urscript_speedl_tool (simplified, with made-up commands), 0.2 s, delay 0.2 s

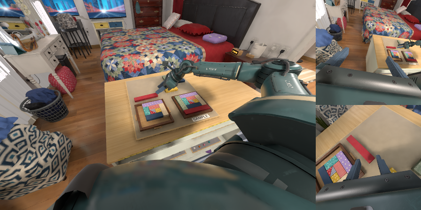R 6 389 511, -65 74 14, 22 0 98, 46. L -352 50 -60, -17 45 88, 98 1 19, 110. Base. Head -30 46. Camera 1259, 0 72 70, 100 0 0

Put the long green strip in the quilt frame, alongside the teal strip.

right: speedl(in_tool([-0.004, 0.100, -0.004, -0.45, -0.04, 0.48]), a=5)
right: rq_move(149)
left: speedl(in_tool([0.000, 0.000, 0.000, 0.00, 0.00, 0.00]), a=5)
left: rq_move(0)
set_base([0.000, 0.000, 0.00])
set_head([0.00, 0.00])
